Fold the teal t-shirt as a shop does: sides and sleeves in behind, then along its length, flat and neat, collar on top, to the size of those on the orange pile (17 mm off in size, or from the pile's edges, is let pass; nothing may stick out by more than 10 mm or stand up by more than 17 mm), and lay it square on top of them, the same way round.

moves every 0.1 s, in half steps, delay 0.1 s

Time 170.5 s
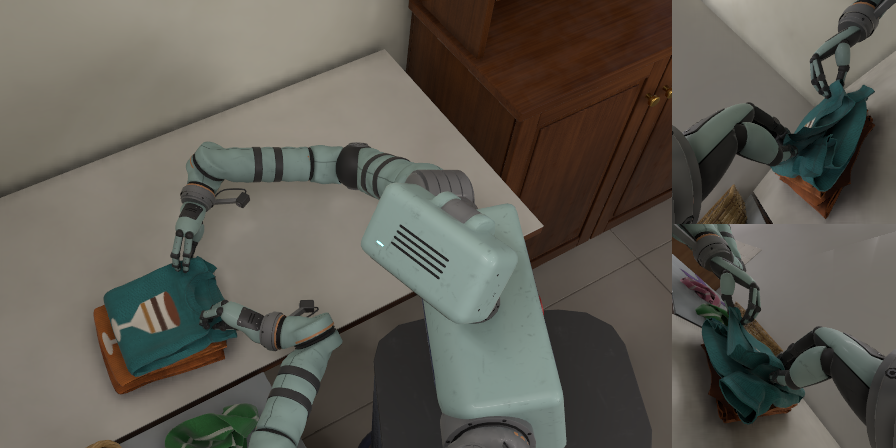C553 R431809460481574435479432430001t512530605i518544606m503543607e513801513 L447809429434572518570569481001t513467604i518454605m503453604e478785344

R502496507495508503500m501492496 L508498500501500504500e499498504
R504498507495508503500 L509498498501500504500e499498504
R504496507495508503500 L508496500
R502496507498506501500 L508496500501500502500
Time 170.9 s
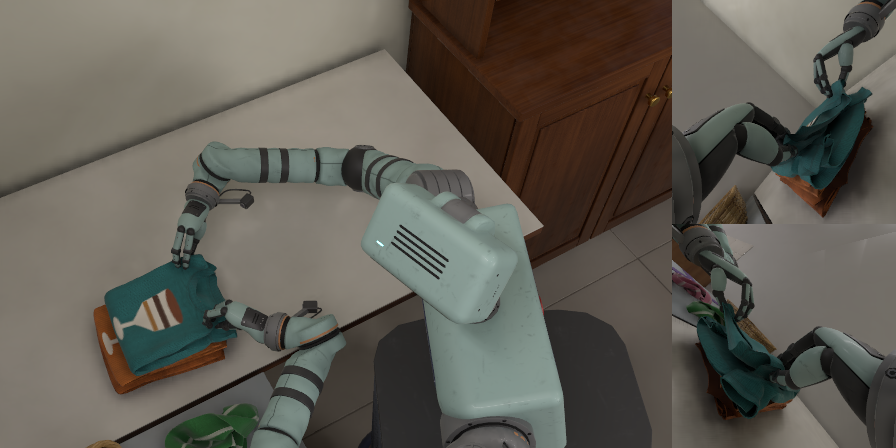C553 R431809462476571434476429434001t512530605i518543606m503544607e516803513 L448810430432571518568571482001t513467604i518454605m503453604e478786344

R503498505498506501500 L508498500
R503496503 L506498500501500502500
R502496501498502501500 L504498499
hold
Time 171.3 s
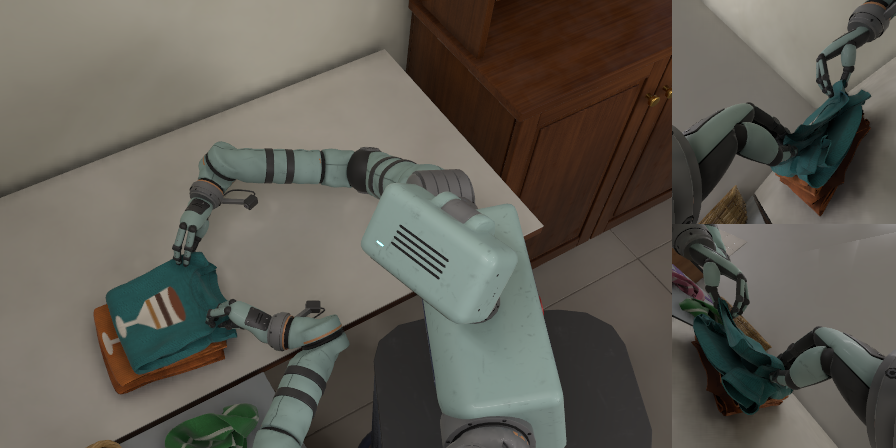C553 R431809463473570433474428435001t512530605i518543606m503544607e518804513 L449810430431570519567572482001t513467604i518454605m503453604e478787345

hold
L503496497
hold
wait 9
R504496501 L504496499
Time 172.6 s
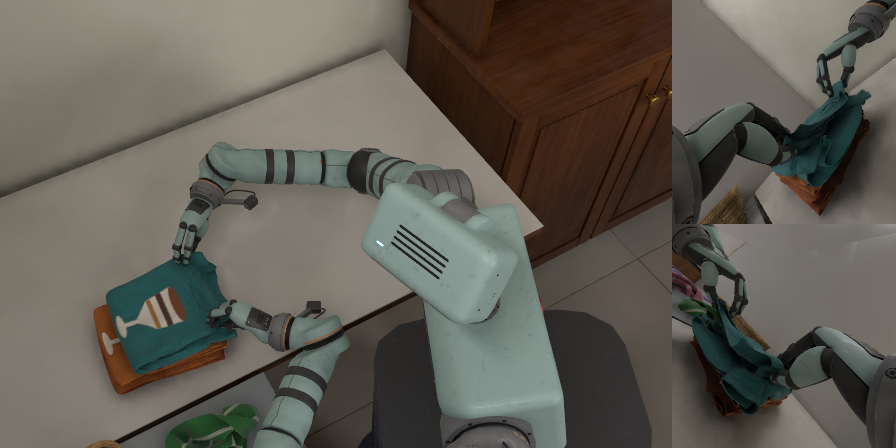C553 R431809463473569433474428436001t512530605i518543606m503544607e518804512 L449810430431569519567572482001t513467604i518454605m503453604e479787345

hold
R506496502502500499500 L506496500
R507496504 L508498500
R509496505502500501500 L510498503
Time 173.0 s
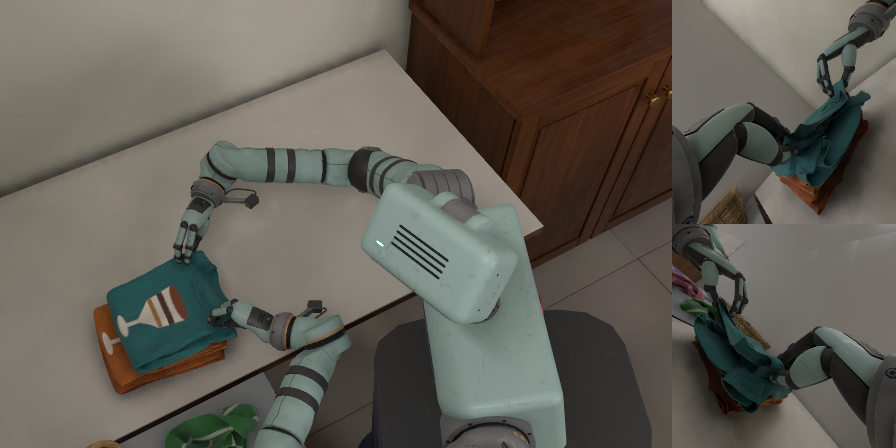C553 R431809464474570434474429435001t512530605i518543606m503544607e518803513 L450810430431569519567572482001t513467604i518454605m503453604e479788345

R509496505502500501500 L511496503
R509496505502500499500 L512496502
R507496504502500499500 L510498501
R505496504 L508498500
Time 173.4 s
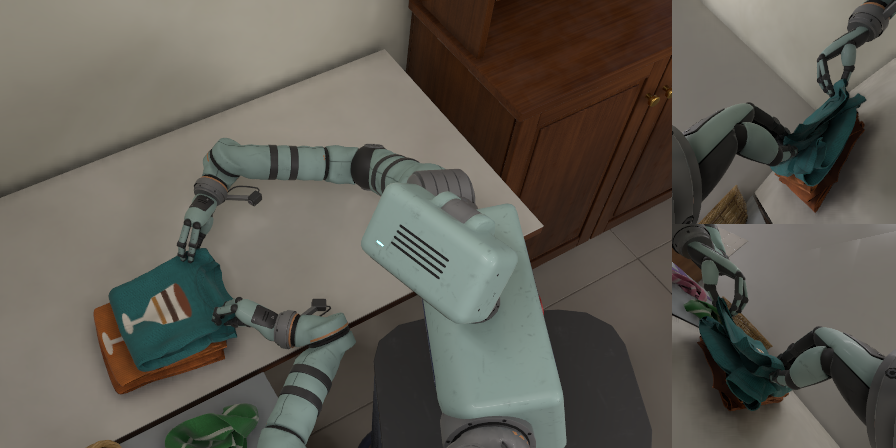C553 R433809465474571435473430434001t512530605i518543606m503544607e520803514 L452810431431569519567572482001t513467604i518454605m503453604e480789346

R504498501502500501500
R504500501502500499500 L504500499
R502500501502500499500 L502502499
R500502500 L501502498
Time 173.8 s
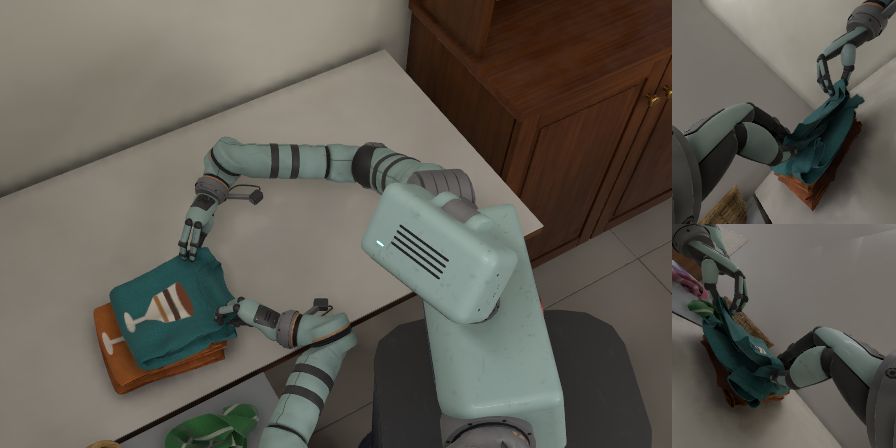C553 R433810466475572436473431433001t512530605i518543606m503544607e520802515 L452810432431569519567572482001t513467604i518454605m503453604e480789347

R501504498502502501500 L501504496
R501504498 L501504496
R501502498502500501500
L502498499
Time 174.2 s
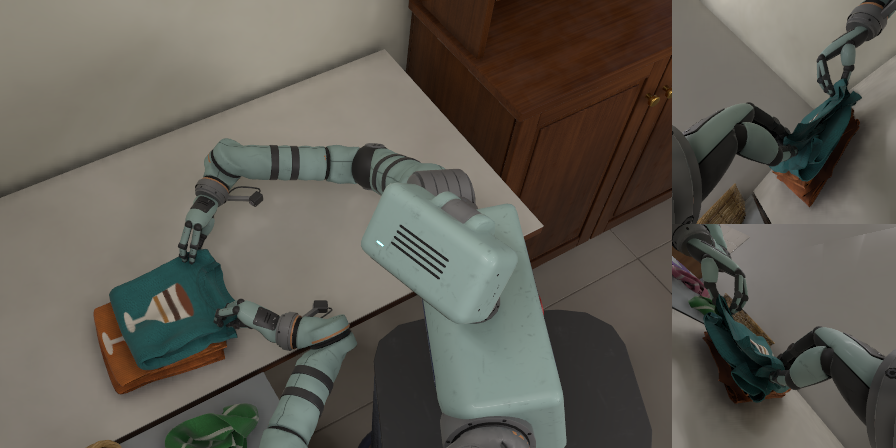C553 R433811465474573436473431433001t512530605i518543606m503544607e520803514 L452812431431569519567572482001t513467604i518454605m503453604e480790347

hold
L503498497
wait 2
L501494498
R501494498t501514496i499493498m500494497
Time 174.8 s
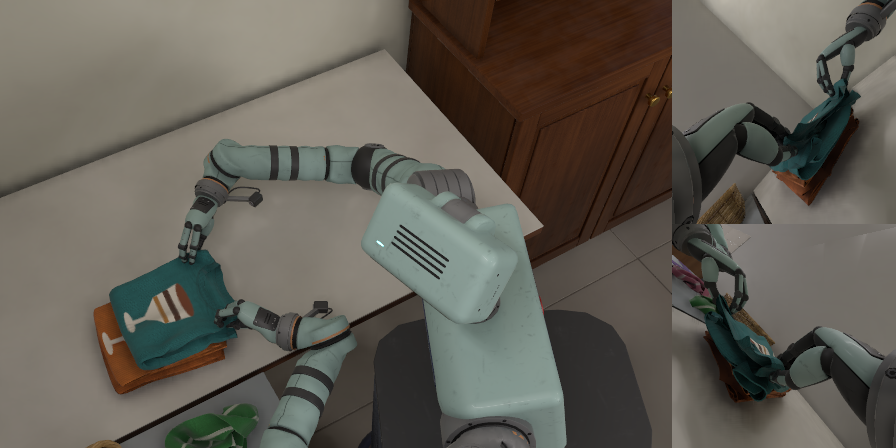C553 R433811465474573437473432432001t512530605i518543606m503544607e520803514 L452812431431569519567572482001t513467604i518454605m503453604e480790347

R501492496t501505498i500501499m500501498 L498494499t501494498i499504499m500501500e495488503
R500492494t500503499i500502499m500502498 L496492499t500500499i500499500m500498501
R500492494t500497499i500510500m501508498 L496490499t500508500i500492500m500492500
R500490494t500502500i500504499m500502499 L498490499t500505501i500496500m500497500
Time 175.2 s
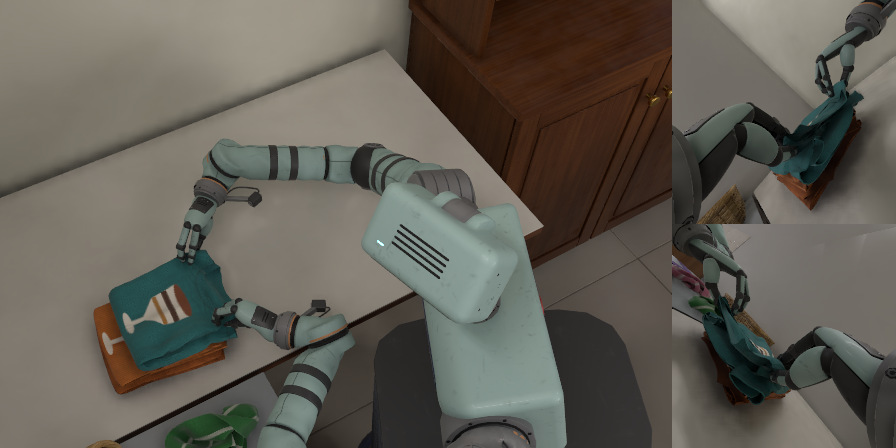C553 R432811465474573437473432432004t512530605i518546606m503547605e519802514 L451811432431569519567572482006t513469604i518452605m503450605e479788347

R500490492t500496499i500508498m500506499 L498490499t500509501i500491500m500493500
R500492492t500498500i500502499m500503500 L498492499t500504500i500496500m500497500
R499492496t500492500i500507500m500508500 L498492499t500508500i500492500m500492500
R501492498t500496500i500503501m500503501 L501494498t500502500i500498500m500498500
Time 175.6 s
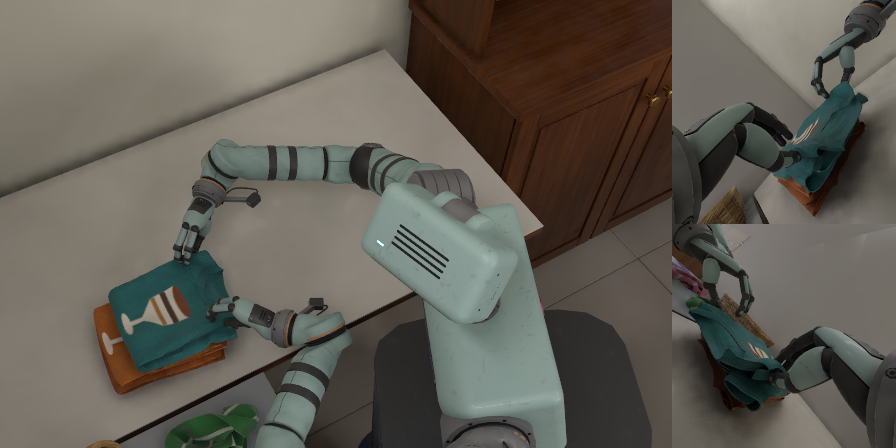C553 R432810464474573437473432432014t512526604i518553605m503553605e519802514 L450810432431570519567572482021t513477604i518444605m503444605e479787347

R502492501t500492500i500507501m500507501 L506494495t500506500i500494500m500494500
R503494505502502499500t500497500i500502500m500502500 L508494494498500499500t500503500i500498500m500498500
R502494509502504499500t500493500i500507500m500506500 L512494493499500498500t500505500i500496500m500495500
R503494511502504499500t500498500i500501500m500501500 L515494492499500496500t500503500i500498500m500498500
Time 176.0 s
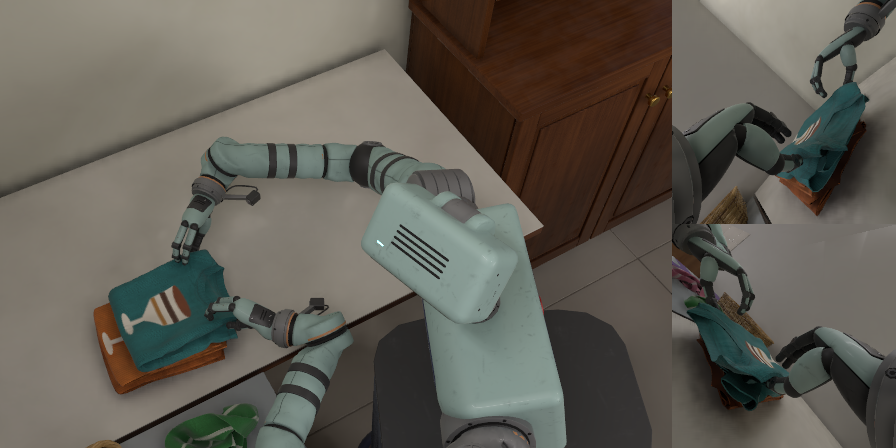C553 R432809465474574438471432432026t512520605i518559605m503559605e519801515 L451809431431570519568571482030t512482604i518439605m503439605e479788346

R502494513502504499500t501495500i500505500m500505500 L515496492t500504500i500497500m500497500
R502494513502504499500t501498500i500502500m500502500 L517496493499500498500
R504496514502504499500t500496500i500504500m500504500 L517494491499500496500i500498500m500498500
R504496514504504499500t500498500i500502500m500502500 L517494491499500496500t500502500i500498500m500498500e501502496
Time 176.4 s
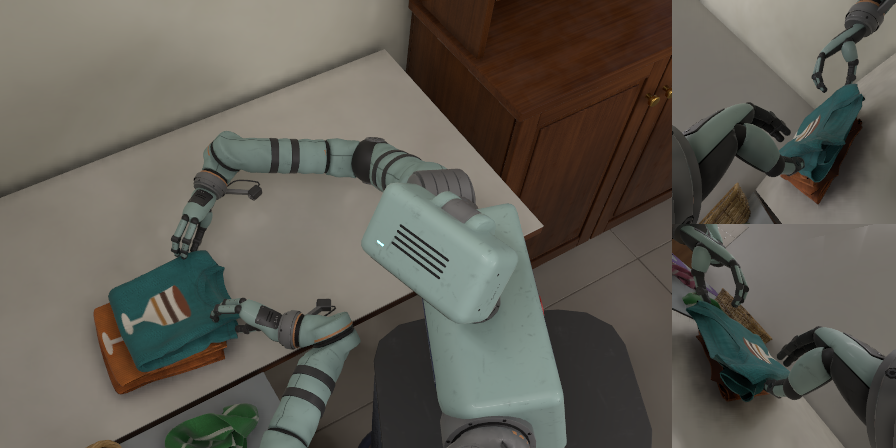C553 R432809469473575440468434432035t513516604i518563605m503563606e520800516 L455809429434573518570568481037t512485604i518436605m503436605e480790345

R502494513t500497500i500502500m500503500 L515496492e501502498
R503494511502502501500 L512496493499500498500e501504498
R502496507 L510498495e502504499
R503496503501502498500 L507496496e502500501
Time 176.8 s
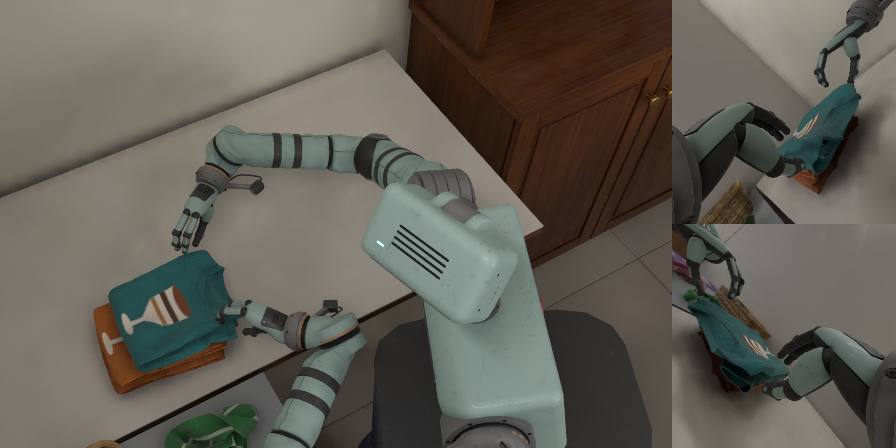C553 R432808471472576442467435431039t513514604i518565605m503565606e521799518 L457809428435574518571567480039t512486604i518435605m503435605e481791344

L505496497e500498500
Le499498502
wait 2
R502498501t500498500i500503500m500502500 L502498499500498500500t500502500i500498500m500498500
R504498501 Lt500503500i500497500m500497500
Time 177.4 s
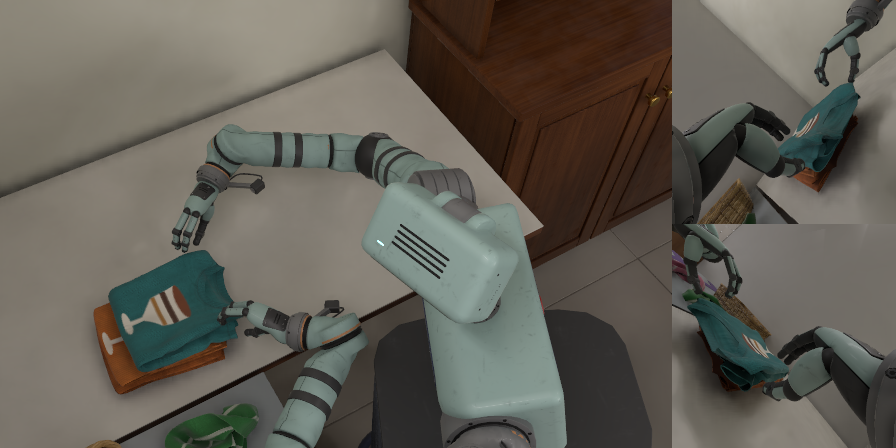C553 R432808472472576442466436431039t513513604i518565605m503566606e522799518 L457809428435574517571567481039t512487604i518435605m503435605e481791344

R506500502499500502500t500494500i500506500m500505500 L504500501500498500500t500506500i500494500m500494500
R508500502t500498500i500502500m500502500 L505504504500496500500t501502500i500498500m500498500
R508502500t500493500i500506500m500506500 L503504503t501506500i500494500m500494500
R506504500498500501500t500498500i500502500m500502500 L502504501500496500500t500502500i500498500m501498500
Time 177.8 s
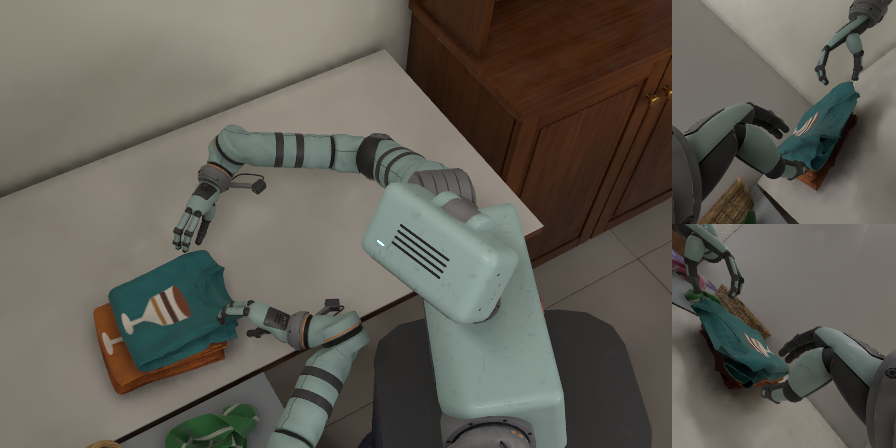C553 R433809472472576442467435432049t512509605i518570605m503570606e523799518 L458810429435574516572567482049t513491604i518430605m503430605e482793346

R507506498t500493500i500507500m500507500 L500508500t500507500i500493500m501494500
R508510494t500498500i500502500m500502500 L498510501502496501500t500502500i500498500m500499500
R511512493t500494500i500506500m500506500 L497512503502496501500t500506500i500494500m500494500
R511514491499500502500t500497500i500502500m500502500 L494512505500496500500t500502500i500498500m500498500
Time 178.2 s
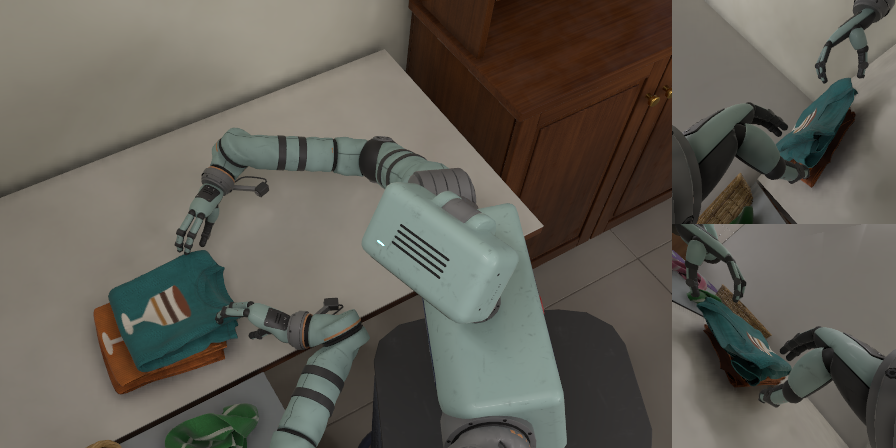C553 R434812472471575441467434432058t512504605i518575605m503575606e524802517 L457812429434574514573567485058t513496604i518425605m504426605e483795347

R510514488498500501500t500495500i500505500m500505500 L494512505500496500500t500505500i500495500m500495500
R510512488i499503500 L497512503500496500500t500503500i500498500m500498500
R509508492t500497500 L499508504t500504500i500497500m500496500e499496510
R506504493i500501500 L499504502500498500500m500498500
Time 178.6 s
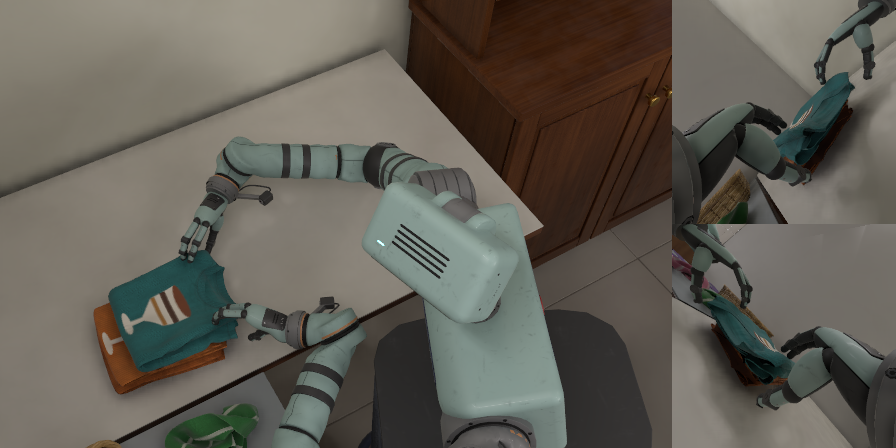C553 R436816470471574440467433433069t512499605i518580606m503580606e526804515 L456816431434574512573567487068t513501604i518420605m504421605e484796350

hold
L501498498
R502496499
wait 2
R502496494499500502500 L500496500
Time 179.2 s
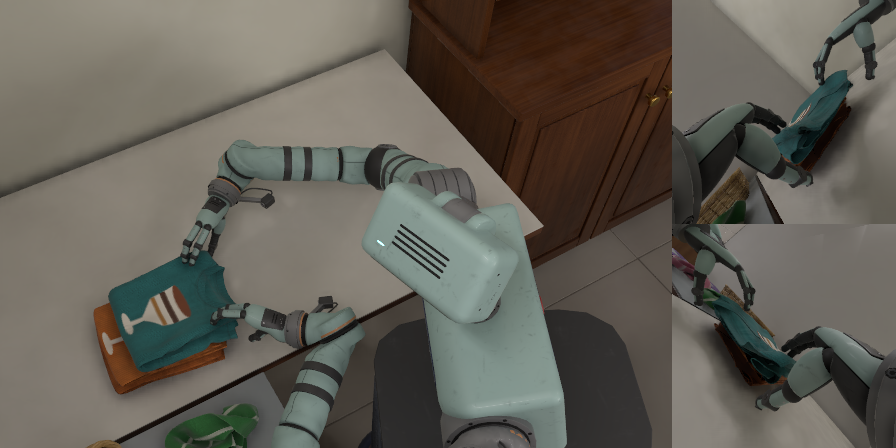C553 R436816470471574440467433433070t512498605i518580606m503580606e526804515 L455816431434574512573567487071t513502604i518419605m504420605e484796350

R501496490 L496498501501500502500t500499500
R498498485498500501500t501504501i500498501m500499500 L491498502501500504500i500501500m500501500
R495498482496500501500t500502500i500499500 L487498500501500504500t500498500i500502500
R494498479495500503500t500503500i500498500 L485498502501500504500t500496500i500503500m500502500
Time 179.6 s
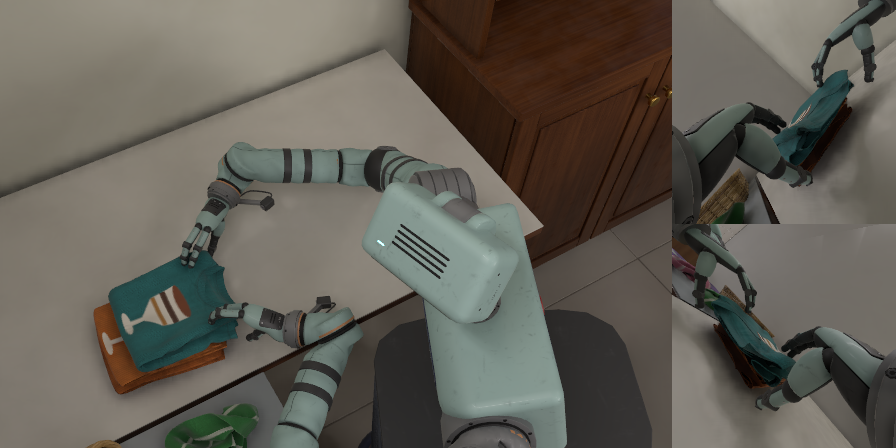C553 R436816467470573439468432434067t513500605i518580606m503580606e526806514 L454816432433573512572568487069t513502604i518420605m504420605e484795350

R495498475495500503500t500499499i500501499m500498499 L482498503501500504500t500498500i500501500m500502500
R495498475497500503500t500499500i500501500m501500500 L484500504501500504500t500497500i500502500
R494498477497500503500t500505500i500497500m500498500 L487500502501500504500t500492500i500505500m500503500
R497498482t500501500i500499500m500499500 L489498503501502504500t500499500i500501500m500501500
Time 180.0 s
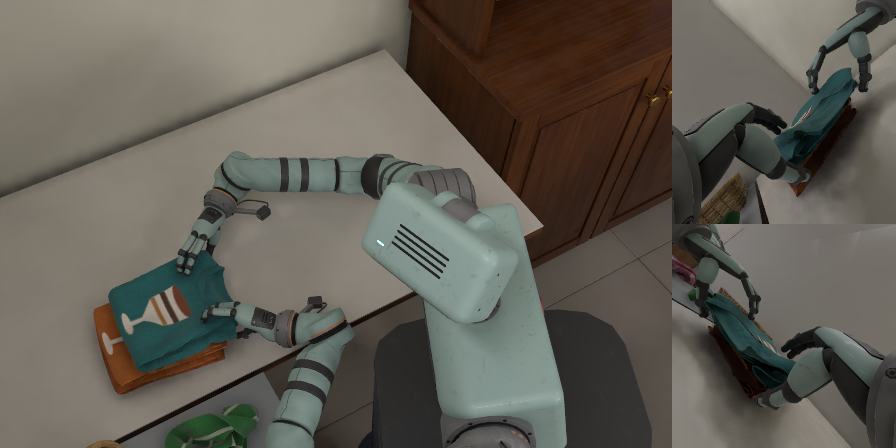C553 R434817462469570436470429437065t513501605i518579606m503579605e524809511 L449817433430570512569571488061t513497605i518423605m504422605e483793351

R497498489498500501500t500504500i500497500m500498500 L491498502t500495500i500503500m500503500
R498496493t500501500i500499500m500498500 Lt500493500i500505500m500504500
R499496496500502500500t500504500i500496500m500495500 L498496499502498501500t500493500i500505500
R501492498i500496500m500495500 L499492498t500494500i500504500m500504500e496492505
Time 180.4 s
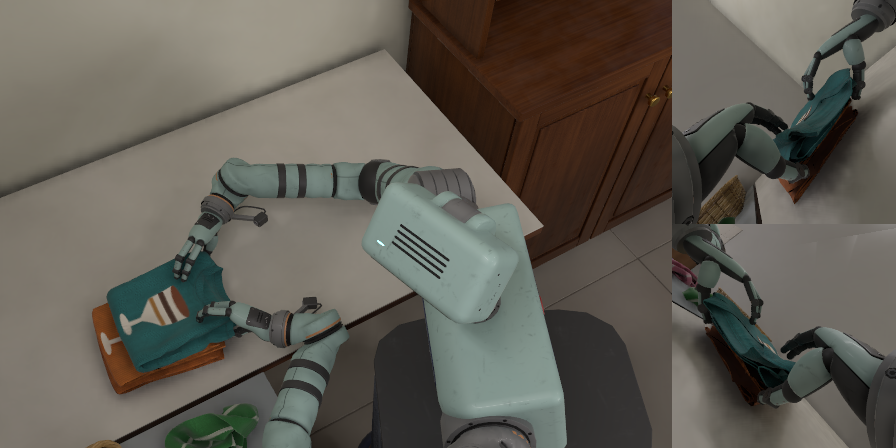C553 R433817460468569435470428438059t513504605i518576606m503575605e523809510 L447817433429570513569572488051t513491605i518428605m504426605e482792351

R502490499501502498500t500504500i500496500m500495500 L501490498500498500500t500494500i500504500m500504500
R502488499502502499500t500504500i500496500m500495500 L502488499499498498500t500494500i500504500m500504500
R502488501502504501500i500496500m500495500 L503486497501496498500i500504500m500504500
R502488501t500504500i500496500m500495500e500492508 L503488497t500494499i500504499m500505499
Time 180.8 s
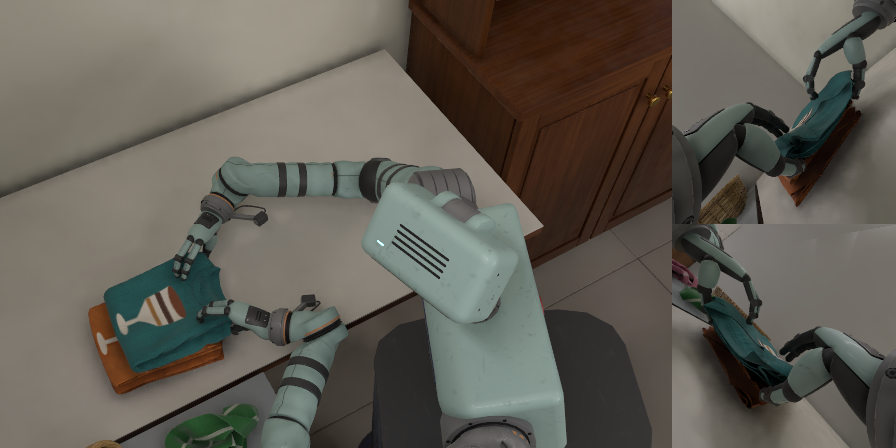C553 R433815460468570436468429437050t513508605i518571606m503570605e524808511 L447815433430570511569571489042t513486605i518432605m504430605e482792352

R502488501500502500500i500495500m500495500e498490508 L504490499500498500500t500493499i500506500m500505500
R502490501t500504500i500496500m500496500e497496503 L502490499t500501500i500502500m500502500
Rt500504500i500495500e498498501 L503492497t500501500
R502494499t500504500 Lt500504500m500502500
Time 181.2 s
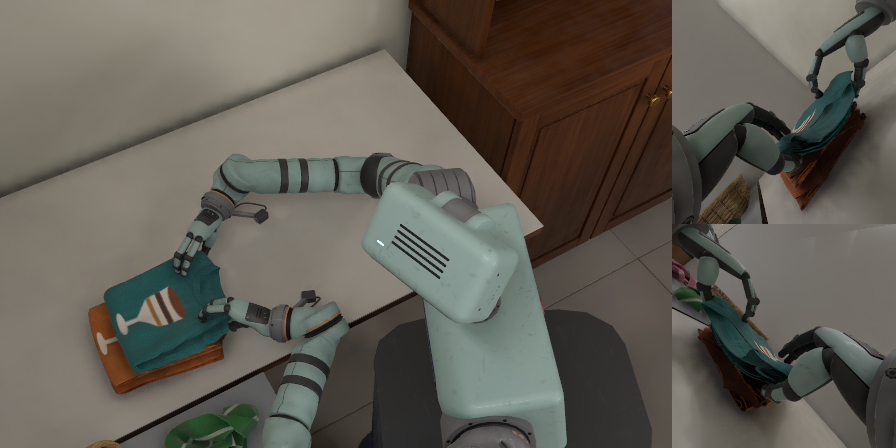C553 R433814461467570437467429438041t513511605i518566606m503564605e524807512 L447814433430570510570571490033t513482604i518437605m504435605e482792352

R502494499502500501500t500502500m500498500 L502496499t500502500
Rt500506499i500495499m500496499
Rt500501500i500498500m500499500 Li500501500
Ri500501500m500501500
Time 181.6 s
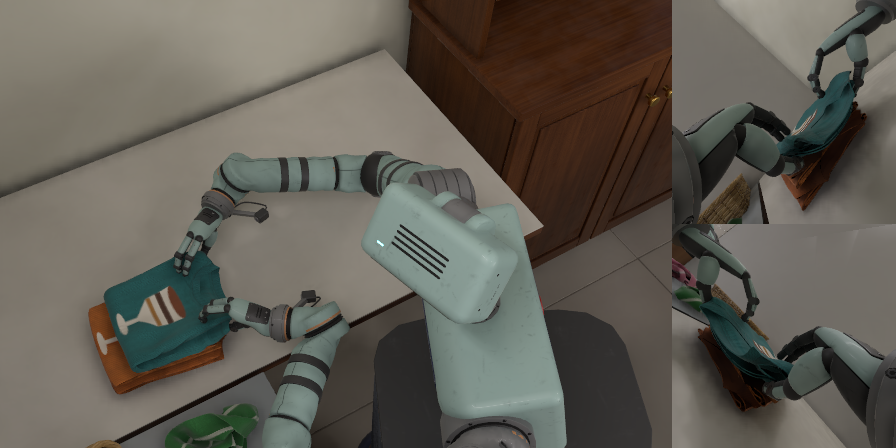C553 R433814461467571437467429437034t513515605i518562605m503562605e524807513 L448814433430570510570571490035t513484604i518437605m504437605e482792352

Rt500499500
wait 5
Rt500502500i500499500
Rt500503500i500497500m500498500 Lt500496500i500503500m500501500
Rt500504500m500499500 Lt500499500i500502500m500502500
R501496496500502500500t500502500m500498500 L501496496500498500500t500498500m500501500
Rm500499500 Lt500494499i500504499m500502499
Rt500505499i500496499m500498499 Lt500496500i500505500m500504500
